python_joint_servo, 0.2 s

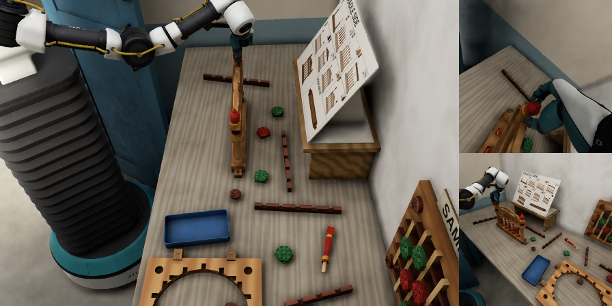R joints 59 15 50 42 -92 -61, 637 -286 240, 0 0 -100, 55 84 0, 32, tips 14 22 124, 25 69 126, 6 70 125, -10 43 56, -22 42 51. Torso joints 448. Base. Camera 13 -1303 1024, 33 60 -73, 84 -54 -6
arm.servo_j([1.023, 0.266, 0.867, 0.730, -1.610, -1.063])
arm.gripper.move(0.032)
arm.move_thumb(0.014, 0.022, 0.124)
arm.move_index(0.025, 0.069, 0.126)
arm.move_middle(0.006, 0.070, 0.125)
arm.move_ring(-0.010, 0.043, 0.056)
arm.move_little(-0.022, 0.042, 0.051)
torso.move(0.448)
base.move(0.000, 0.000, 0.000)

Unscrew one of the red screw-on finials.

arm.servo_j([0.884, 0.255, 1.120, 0.634, -1.545, -0.729])
arm.gripper.move(0.034)
arm.move_thumb(0.014, 0.021, 0.124)
arm.move_index(0.024, 0.070, 0.126)
arm.move_little(-0.021, 0.042, 0.051)
